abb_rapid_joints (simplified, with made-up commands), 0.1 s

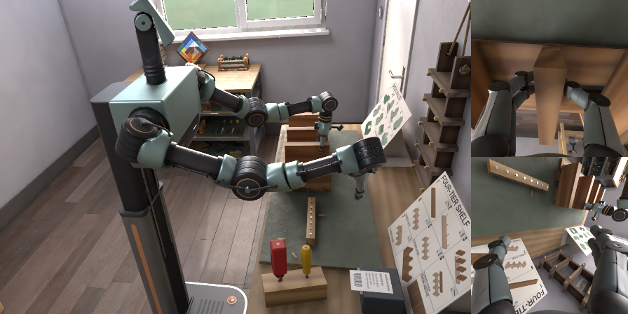R joints 61 -4 48 44 -106 -87, 655 -33 1118, -9 69 -72, -22 69 69, 126, tips 0 -73 145, 12 71 147, -12 71 147. L joints 41 25 52 16 -102 76, 562 473 918, -12 1 -99, 2 -100 -2, 26, tips 0 22 145, 12 -22 146, -12 -22 147. Torso joints 797. Base. Camera 546 -1037 1784, -22 83 -51, 98 19 -10
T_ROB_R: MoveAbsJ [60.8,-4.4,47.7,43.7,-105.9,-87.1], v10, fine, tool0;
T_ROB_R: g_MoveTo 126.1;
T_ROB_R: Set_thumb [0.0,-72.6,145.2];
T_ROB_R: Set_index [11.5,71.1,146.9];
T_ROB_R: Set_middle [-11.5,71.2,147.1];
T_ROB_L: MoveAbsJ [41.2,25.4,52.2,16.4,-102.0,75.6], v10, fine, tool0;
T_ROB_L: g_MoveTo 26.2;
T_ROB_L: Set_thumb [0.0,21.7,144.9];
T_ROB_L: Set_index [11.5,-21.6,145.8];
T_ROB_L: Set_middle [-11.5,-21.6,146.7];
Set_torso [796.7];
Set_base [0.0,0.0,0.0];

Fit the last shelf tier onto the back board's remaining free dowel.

T_ROB_R: MoveAbsJ [61.1,-4.5,47.2,43.6,-105.7,-87.3], v20, fine, tool0;
T_ROB_R: Set_thumb [0.0,-73.3,145.0];
T_ROB_R: Set_index [11.5,70.2,146.9];
T_ROB_R: Set_middle [-11.5,70.3,147.1];
T_ROB_L: MoveAbsJ [41.6,25.1,50.2,15.8,-100.8,75.2], v80, fine, tool0;
T_ROB_L: g_MoveTo 11.5;
T_ROB_L: Set_thumb [0.0,-11.5,128.7];
T_ROB_L: Set_index [11.5,6.0,134.2];
T_ROB_L: Set_middle [-11.5,8.2,132.8];
Set_base [0.1,0.1,0.0];
